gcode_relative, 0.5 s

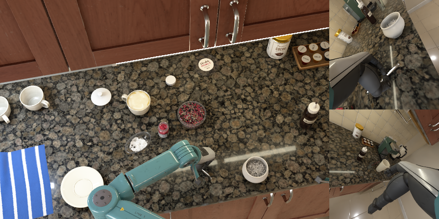R 463 1 286, 0 0 -100, 100 0 0, 96, tips 15 -12 123, 21 106 124, 4 106 125. L 354 407 18, -17 4 -99, -95 26 17, 0, tips 18 -35 107, 20 -48 105, 7 -45 64. Camera -174 126 1579, 37 29 -88, 57 -82 -4

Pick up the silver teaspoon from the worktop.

T2 G91 G1 X0.4 Y-0.5 Z38.8
T2 M100 (thumb) 1.0 -0.2 -0.1
T2 M100 (middle) 0.0 -0.4 -1.0
